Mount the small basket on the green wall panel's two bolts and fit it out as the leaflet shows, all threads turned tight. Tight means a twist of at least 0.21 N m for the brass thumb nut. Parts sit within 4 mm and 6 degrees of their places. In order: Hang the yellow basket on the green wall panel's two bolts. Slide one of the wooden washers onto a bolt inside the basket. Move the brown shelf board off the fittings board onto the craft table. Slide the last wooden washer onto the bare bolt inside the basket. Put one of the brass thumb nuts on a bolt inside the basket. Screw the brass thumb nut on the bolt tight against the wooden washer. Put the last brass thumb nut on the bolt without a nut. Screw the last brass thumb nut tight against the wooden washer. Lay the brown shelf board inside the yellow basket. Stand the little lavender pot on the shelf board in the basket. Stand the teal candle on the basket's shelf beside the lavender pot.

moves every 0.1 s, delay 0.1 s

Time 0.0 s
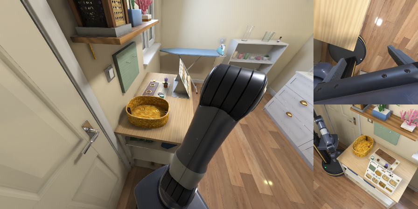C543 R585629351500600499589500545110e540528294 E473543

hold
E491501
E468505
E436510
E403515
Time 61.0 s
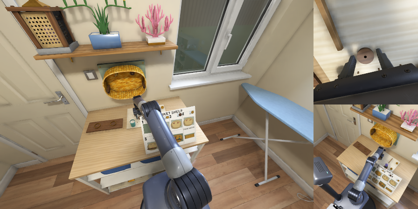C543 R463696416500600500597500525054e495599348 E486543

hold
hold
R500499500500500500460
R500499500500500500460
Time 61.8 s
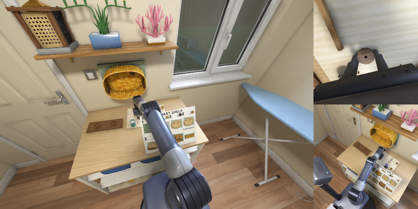C543 R463696416501600500597499525041e494599348 E486543

R501495499500500500490
R501486499
R500474500502500502500
R498463503505499505500
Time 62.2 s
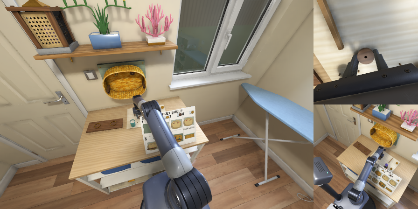C543 R463694416501600500597499525041e495597347 E486543

R493457504508498509500
R487458504512497513500
R482460504515496516500
R479459504517496517500
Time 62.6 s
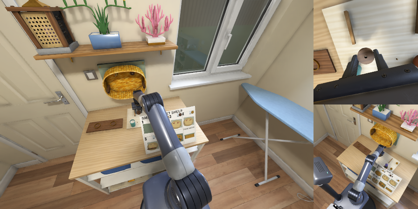C543 R459677418488599512596509528041e498579343 E486543

R477458505518497516500
R477457505519498514500
R479457506520499512500
R482458508521500510500
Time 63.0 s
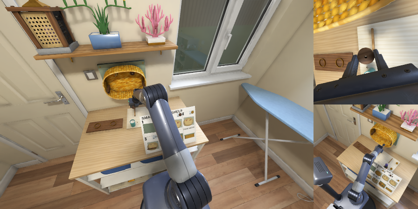C543 R450662420467588533591521536041e500563334 E486543

R484459509522502507500
R485459509523503505500
R486461509524503504500
R485461509525503504500
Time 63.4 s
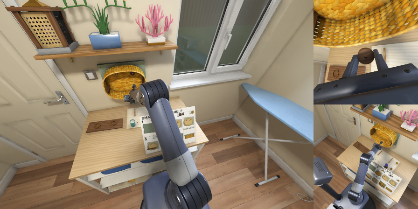C543 R442644424457569559589519542041e500555327 E486543

R483461508524503503500
R481460507524504503500
R480458506524505503500
R478457505523506503500
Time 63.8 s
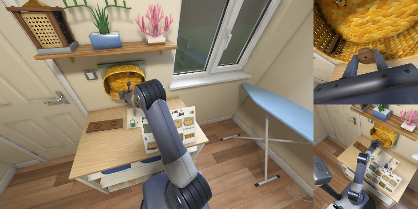C543 R435627428458541581590508543041e496553322 E486543

R479457505521508504500
R482461505517509504500
R487469503512509503500
R492478502508508503500
